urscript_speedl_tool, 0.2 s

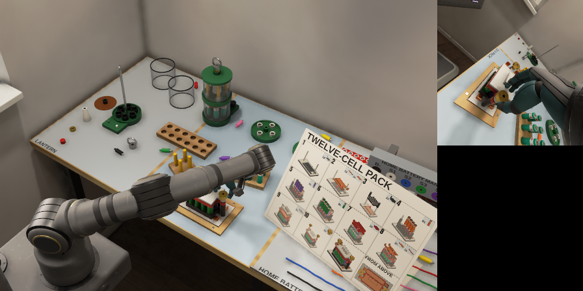R 17 1093 949, 0 100 0, -78 0 62, 32, tips 13 17 105, 20 62 105, 5 61 105. Base. Camera 2029, 0 69 72, 100 0 0

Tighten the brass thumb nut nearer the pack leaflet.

speedl(in_tool([-0.003, 0.000, 0.030, 0.01, 0.02, 0.00]), a=5)
rq_move(154)
set_thumb([0.000, 0.000, 0.000])
set_index([0.000, 0.000, 0.000])
set_middle([0.000, 0.000, 0.000])
set_base([0.000, 0.000, 0.00])
